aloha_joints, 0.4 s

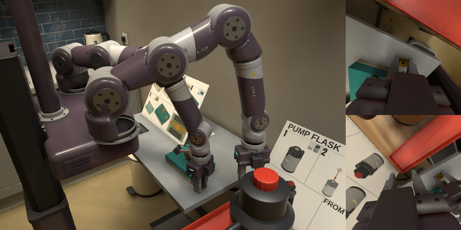R joints 23 65 -11 113 -1 12 93, 422 -342 94, 1 -1 -100, -90 43 -1, 44. L joints -57 83 -5 75 -1 27 -17, 325 -210 13, 1 0 -100, -96 -27 0, 24. Torso joints 819. Base. Camera -107 -775 673, 45 76 -46, 85 -53 -5
[-0.987, 1.440, -0.080, 1.302, -0.009, 0.474, -0.299, 0.26, 0.397, 1.137, -0.200, 1.975, -0.012, 0.215, 1.628, 0.47, 0.819, 0.000, 0.000, 0.000]

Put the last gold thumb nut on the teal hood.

[-0.976, 1.278, -0.055, 1.461, -0.008, 0.450, -0.241, 0.16, 0.396, 1.136, -0.199, 1.976, -0.012, 0.214, 1.629, 0.47, 0.819, 0.000, 0.000, 0.000]
